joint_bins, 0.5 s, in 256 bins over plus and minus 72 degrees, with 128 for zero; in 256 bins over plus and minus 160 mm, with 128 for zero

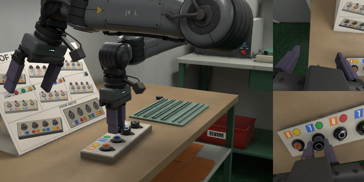R joints 2 4 -54 86 -30 -84 84, 242 50 65, 0 -3 -100, 0 -100 3, 28. L joints -34 13 0 133 0 -75 0, 326 295 228, 42 11 -90, -12 -98 -18, 94. Torso joints 691. Base. Camera -308 916 430, 47 -85 -24, -87 -49 0

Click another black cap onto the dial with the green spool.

142 137 98 127 145 137 141 3 128 128 128 128 128 128 128 255 128 128 128 128
